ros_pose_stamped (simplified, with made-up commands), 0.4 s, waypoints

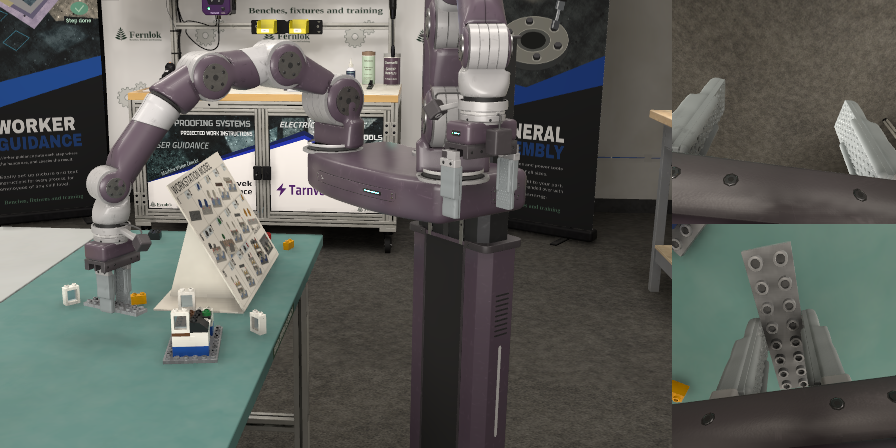R 566 -171 835, 1 0 -100, 88 47 1, 31. L 219 419 1089, 0 0 -100, -100 2 0, 94. Base. Camera 1060 1276 1360, -55 -80 -25, -82 57 0
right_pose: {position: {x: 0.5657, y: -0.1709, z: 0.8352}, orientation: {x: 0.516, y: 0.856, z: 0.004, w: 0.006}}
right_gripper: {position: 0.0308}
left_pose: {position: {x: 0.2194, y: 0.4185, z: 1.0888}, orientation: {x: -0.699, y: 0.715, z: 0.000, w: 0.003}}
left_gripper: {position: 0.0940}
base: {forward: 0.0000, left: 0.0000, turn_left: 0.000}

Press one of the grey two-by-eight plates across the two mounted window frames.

right_pose: {position: {x: 0.5082, y: -0.1089, z: 0.8779}, orientation: {x: 0.776, y: 0.630, z: 0.002, w: 0.000}}
right_gripper: {position: 0.0206}
left_pose: {position: {x: 0.2191, y: 0.4188, z: 1.0888}, orientation: {x: -0.699, y: 0.715, z: 0.000, w: 0.004}}
